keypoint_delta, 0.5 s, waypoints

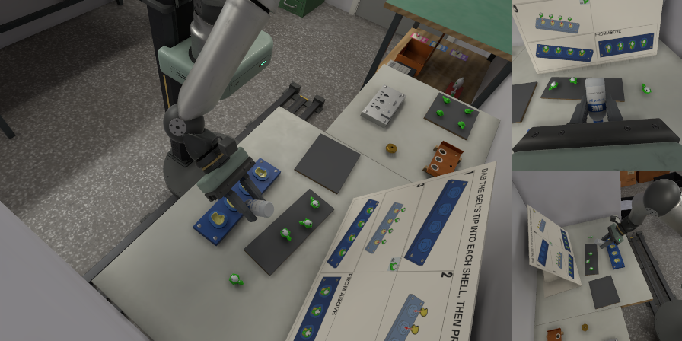R 59 579 318, 67 54 -50, -60 0 -80, 29. Base. Camera 636, 8 81 58, 99 -10 0

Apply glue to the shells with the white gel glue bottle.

R485482480498499496503499503
